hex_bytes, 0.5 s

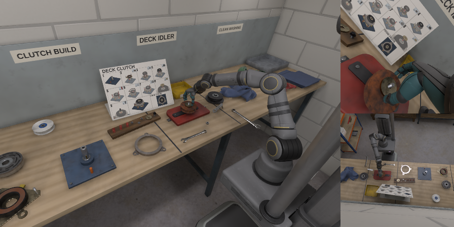R 150 645 973, 0 100 0, -54 0 84, 55, tips 13 6 105, 20 73 106, 6 74 106. Base. Camera 735, 3 61 79, 100 -5 0

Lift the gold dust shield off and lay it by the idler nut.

8058008988008008004F1800800800800800800800800800800800800
